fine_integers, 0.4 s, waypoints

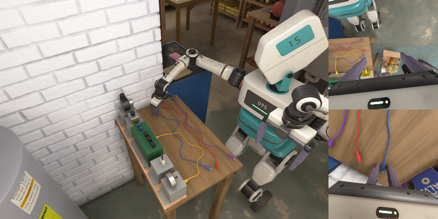R 471 -505 21, 11 -23 -97, 90 44 0, 29. L 390 215 344, 0 0 -100, 0 100 0, 128. Base. Camera 935 356 994, -38 -61 -70, -83 56 -5
47099,-50484,2053,15457,24716,-2084,2856,39036,21467,34391,-2,-31414,-3,12800,0,0,0

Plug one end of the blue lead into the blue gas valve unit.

47078,-50486,1617,15450,24718,-2070,0,39035,21471,34387,-3,-31413,-5,12800,7,0,1
